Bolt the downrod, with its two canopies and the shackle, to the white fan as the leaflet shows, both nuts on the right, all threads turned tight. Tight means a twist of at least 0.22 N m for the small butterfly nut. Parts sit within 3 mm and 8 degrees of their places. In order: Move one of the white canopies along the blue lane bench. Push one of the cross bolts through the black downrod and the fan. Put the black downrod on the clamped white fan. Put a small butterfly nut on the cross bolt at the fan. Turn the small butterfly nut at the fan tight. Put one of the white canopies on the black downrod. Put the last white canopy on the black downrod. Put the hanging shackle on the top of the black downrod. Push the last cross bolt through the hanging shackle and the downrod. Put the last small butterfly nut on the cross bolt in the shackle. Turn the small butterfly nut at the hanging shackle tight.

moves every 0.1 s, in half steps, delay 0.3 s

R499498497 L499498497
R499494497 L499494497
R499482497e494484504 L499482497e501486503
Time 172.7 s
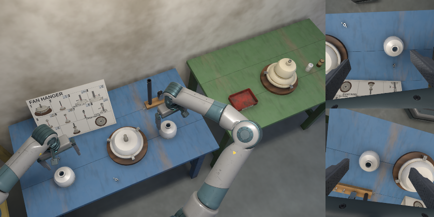C561 R517835415500600500413500450128e585758364 L396828362500600500413500450128e352776291

R500464496e494466504 L500466496e501470503
R500446496e495450502 L500446496e501452503
R500432496e495442502 L500432496e503444503
R500430496e495440502 L499430497e503442503
R499432497e495440502 L499434497e503442503
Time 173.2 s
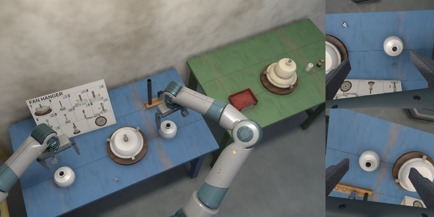C561 R517832415500600500413500450128e584754364 L396825363500600500413500450128e352772291

R499440497e494442504 L499442497e501446503
R499440497e494444504 L499442497e501446503
R499442497e494444504 L499442497e501448503
R499442497e496446505 L500444496e501448503
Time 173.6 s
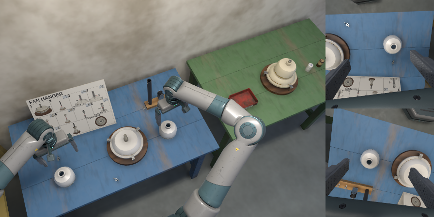C561 R517822415500600500413500450128e584744363 L396814362500600500413500450128e352762291

R499444497e496446505 L500446496e500448504
R501448498e495446507 L500450496e498450504
R501460498e497452507 L499460497e497456503
R500476496
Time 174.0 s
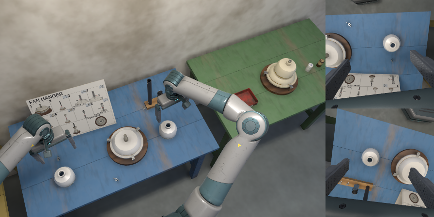C561 R517813415500600500413500450128e584736363 L396805362500600500413500450128e352753291

hold
R500496496
hold
hold
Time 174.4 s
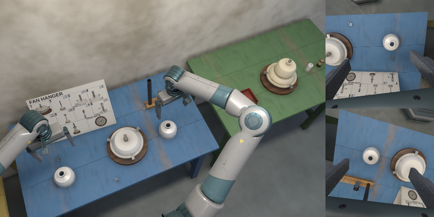C561 R517807415500600500413500450128e585729364 L396800362500600500413500450128e352747291

hold
B500499499
B502493493
B504482483
B507469471
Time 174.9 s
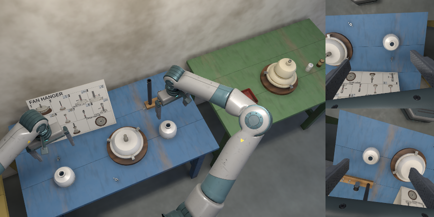C561 R517807415500600500413500450128e585730364 L396800362500600500413500450128e352747291

B508457460
B510448451
B511440444
B512435439
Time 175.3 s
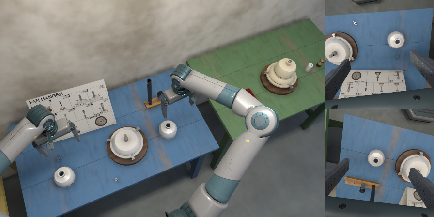C561 R531806418501600500411501455128e601730364 L408800373501600500411501455128e364747309

B512433436
B512434436
B511436439
B510441444
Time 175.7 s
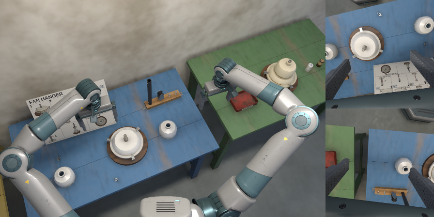C561 R579807426500600500405500470128e640729360 L450800401500600500405500470128e396747346

B510449452
B508459461
B506471472
B504483483
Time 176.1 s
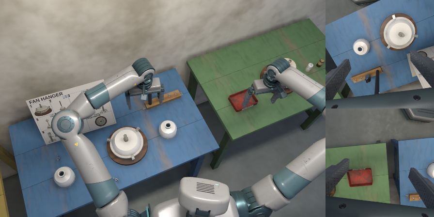C561 R629807425499600500401499487128e675729350 L498800422499600500401499487128e432747375

hold
hold
hold
hold
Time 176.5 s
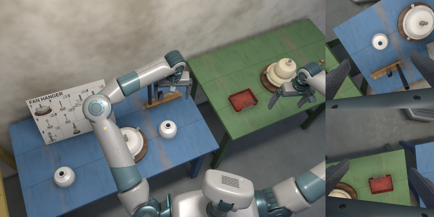C561 R649807421499600500400499494128e686729345 L518799428499600500400499494128e445747384

hold
hold
hold
hold
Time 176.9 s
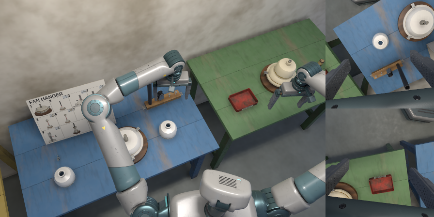C561 R648807422500600500400500494128e686730345 L516800428500600500400500494128e445747384

hold
L491524501497488492500
L485554505494476484500
L472598510487460475500
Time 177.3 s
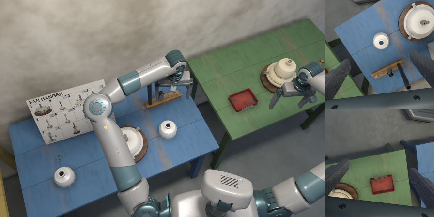C561 R648807422500600500400500494128e686729346 L517800428500600500400500494128e445747384

L462628514481448468500e420600495
R496498498 L456648516475442466500e415614491
L458656517473440465500e421618487
L463658517471442466500e432622487
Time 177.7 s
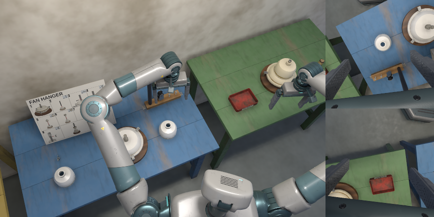C561 R648807422500600500400500494128e686729346 L515809429508600496402508480128e437757384

L466658518470442468500
L470658520467446471500
L473658523466448473500
L477660523463450474500
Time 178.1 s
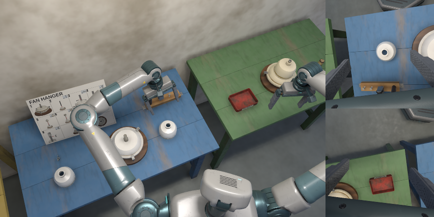C561 R648807422500600500400500494128e686730346 L509834432530595487417519448128e425775382

L483660525461452475500e504618506
L487660525460456477500
L493656527461458479500
L496638524466466484500
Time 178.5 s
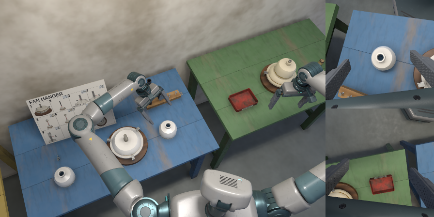C561 R648807422500600500400500494128e686730345 L505859436548585480438517423128e422795381

L500610520471472486500
L499568513482482490500
L500534504
hold
